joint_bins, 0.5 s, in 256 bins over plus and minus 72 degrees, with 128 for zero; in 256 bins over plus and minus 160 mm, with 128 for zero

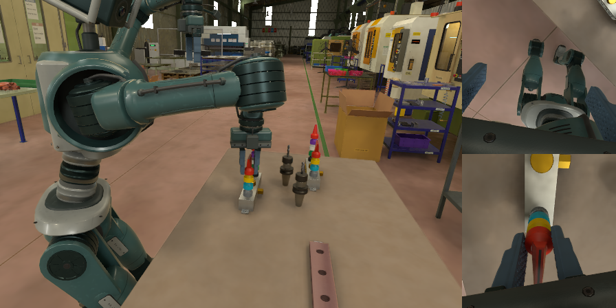R joints 103 32 -108 108 -82 77 -2, 419 -101 118, -1 0 -100, 97 -24 0, 27. L joints 157 39 -115 107 -37 98 -120, 314 159 416, 0 0 -100, 0 -100 0, 110. Torso joints 422. Base. Camera 108 -860 457, 30 89 -34, 95 -31 2

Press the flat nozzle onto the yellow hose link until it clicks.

128 128 128 128 128 128 128 114 128 128 128 128 128 128 128 255 128 128 128 128
